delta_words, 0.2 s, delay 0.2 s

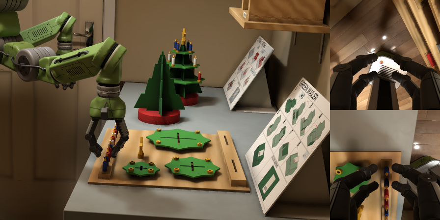R -127 491 1376, 0 100 -1, -100 0 -2, 24, tips 18 -20 147, 18 20 146, -18 20 147, -18 -21 146. L -385 514 2202, 0 100 0, 79 0 -61, 26, tips 18 21 146, 18 -21 147, -18 -21 147, -18 21 147. Base. Camera 578, 1 26 97, 100 -6 0

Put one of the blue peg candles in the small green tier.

R left 3 down 2 near 12 tipaway 1 cw 1 open 1i500500500m500500500r500500500 L right 0 open 1t500499500i500500500m500500500r500500500 B500500500
